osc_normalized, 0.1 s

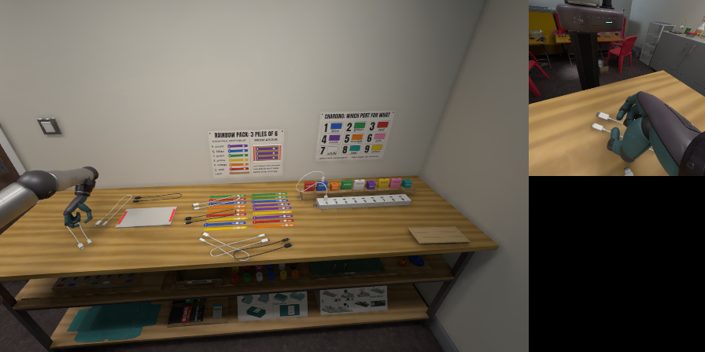R 541 -37 67, -34 -37 -86, -75 66 1, 7, tips 18 31 106, 18 63 108, 7 43 74, -10 40 66, -22 39 60. Base. Camera -288 -843 823, 85 -1 -52, -1 -100 0

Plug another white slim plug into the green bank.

[-0.057, -0.036, -0.061, 0.029, 0.040, -0.017, 0.85, 0.000, 0.000, 0.000, 0.000, 0.000, 0.000, 0.000, 0.000, 0.000, 0.000, 0.000, 0.000, 0.000, 0.000, 0.000, 0.000, 0.000, 0.000]
